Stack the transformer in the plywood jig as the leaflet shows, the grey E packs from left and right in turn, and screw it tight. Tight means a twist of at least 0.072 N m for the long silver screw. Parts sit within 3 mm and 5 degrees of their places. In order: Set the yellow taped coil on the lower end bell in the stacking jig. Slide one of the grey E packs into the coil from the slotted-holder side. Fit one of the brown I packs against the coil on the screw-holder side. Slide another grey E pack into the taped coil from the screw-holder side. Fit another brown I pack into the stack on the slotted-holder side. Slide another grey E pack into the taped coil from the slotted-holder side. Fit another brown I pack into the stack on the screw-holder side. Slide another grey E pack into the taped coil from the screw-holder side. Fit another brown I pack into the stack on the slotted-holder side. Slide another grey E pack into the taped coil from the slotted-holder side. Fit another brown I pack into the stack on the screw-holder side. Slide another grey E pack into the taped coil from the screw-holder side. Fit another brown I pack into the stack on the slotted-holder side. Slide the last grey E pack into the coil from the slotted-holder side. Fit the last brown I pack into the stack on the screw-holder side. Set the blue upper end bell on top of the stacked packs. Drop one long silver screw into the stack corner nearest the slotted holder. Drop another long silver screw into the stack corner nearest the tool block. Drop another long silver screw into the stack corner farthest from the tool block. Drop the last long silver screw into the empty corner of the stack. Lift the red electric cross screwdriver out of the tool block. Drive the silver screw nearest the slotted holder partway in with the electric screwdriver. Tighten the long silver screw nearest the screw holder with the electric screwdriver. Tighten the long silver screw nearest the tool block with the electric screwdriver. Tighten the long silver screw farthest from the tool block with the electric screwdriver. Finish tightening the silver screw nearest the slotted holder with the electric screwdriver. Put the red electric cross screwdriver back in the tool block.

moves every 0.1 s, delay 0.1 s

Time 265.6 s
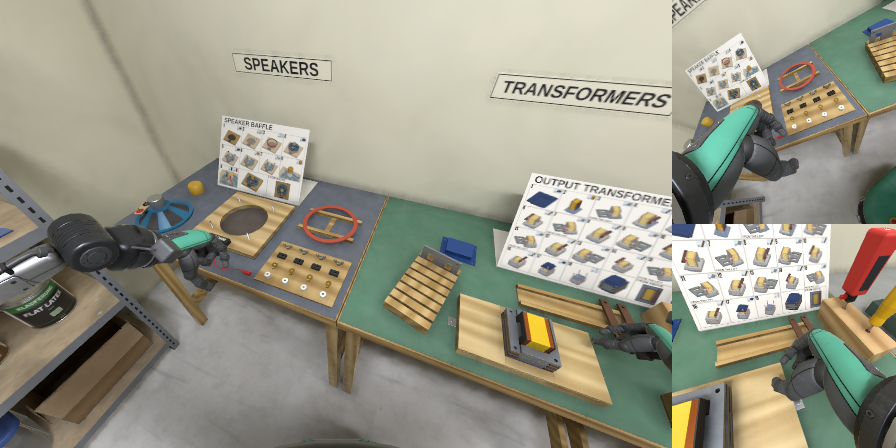C542 R657642314473585544588503547013t515527625i515567625m506544574r490540566l478539560e581602230 L441603329518598496474501403026t515482625i515425626m506457574r490460566l478461560e377556238 E500542

R521502511498520499500
R521502511497520499500
R520503512497520499500
R519504512497520499500
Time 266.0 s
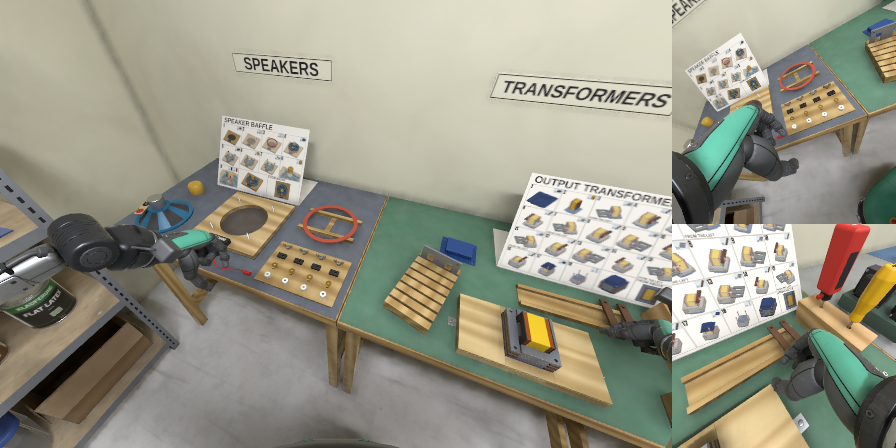C542 R667643319488587548598503519013t515527625i515567625m506544574r490540566l478539560e580602241 L441603329518598496474501403026t515482625i515425626m506457574r490460566l478461560e377556238 E500542

R519505512497520499500
R519505511496520499500
R518506511496520499500
R517507511496519498500
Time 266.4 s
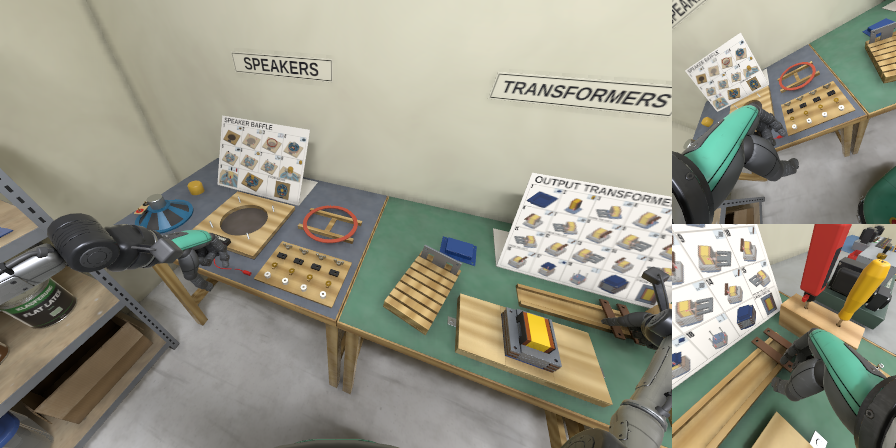C542 R676645324503589546599502490013t515527625i515567625m506544574r490540566l478539560e580599255 L441603329518598496474501403026t515482625i515425626m506457574r490460566l478461560e377556238 E500542

R515507510496518498500
R512506509497516498500
R509504506498511498500
R506502503498507499500
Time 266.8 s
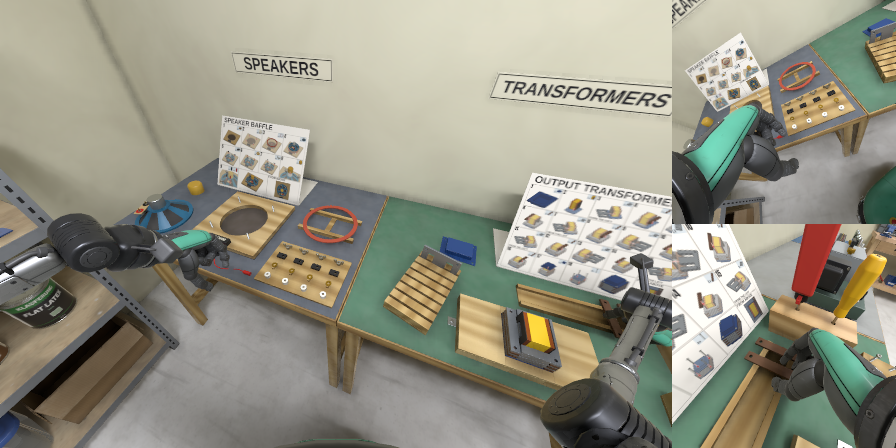C542 R682647327515590541595499469013t515527625i515567625m506544574r490540566l478539560e583594265 L441603329518598496474501403026t515482625i515425626m506457574r490460566l478461560e377556238 E500542

hold
hold
R500500500
hold
hold
